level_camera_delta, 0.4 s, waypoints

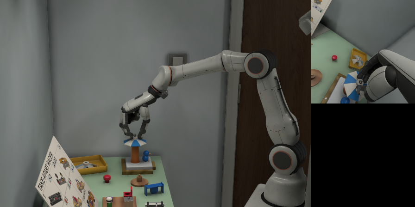R -86 668 1929, -3 100 1, -100 -3 -1, 16, tips 21 42 177, 34 80 178, 8 79 178, -14 60 80, -31 59 72. Camera 1581, 0 26 96, 100 -1 0

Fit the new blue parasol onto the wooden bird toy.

R500499500500502500505t500497500i500502500m500502500r500500500l501500500
